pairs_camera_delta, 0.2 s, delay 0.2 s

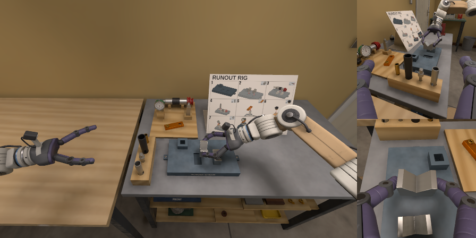R 108 115 609, -79 37 48, 11 -69 72, 49, tips 0 -33 145, 0 33 146. L -284 77 487, 94 -19 30, 35 61 -71, 126, tips 0 75 146, 0 -74 147. Base. Head 1 44. Camera 1430, 0 -72 -69

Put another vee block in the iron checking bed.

R: position x=-20 y=+27 z=+18 rotation rx=+0.4 ry=-4.0 rz=-3.7 grip=-15 thumb thumb_x=+0 thumb_y=+30 thumb_z=-11 index index_x=+0 index_y=-43 index_z=-18 | L: position x=+0 y=+0 z=+0 rotation rx=+0.0 ry=+0.0 rz=+0.1 | base forward=+0 left=+0 turn_left=+0.0
